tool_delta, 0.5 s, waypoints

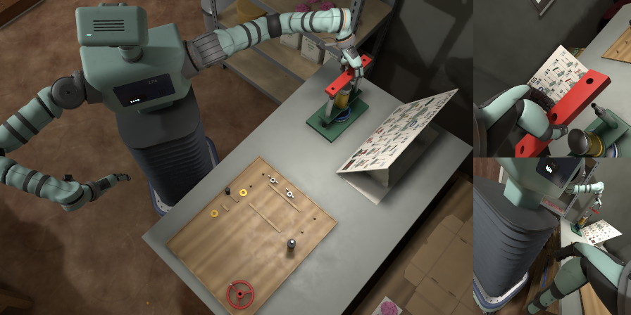R -502 1269 545, -8 96 26, 86 -7 51, 81, tips 13 -10 103, 18 89 104, 3 90 105. L 326 1144 886, 0 100 -1, -69 0 73, 30, tips 13 -17 104, 17 -59 105, 4 -60 105. Base. Camera 1447, -5 89 45, 100 6 0

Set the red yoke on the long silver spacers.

R500500500 L473513526500500499485t502477493i499515496m500509497 B500500500
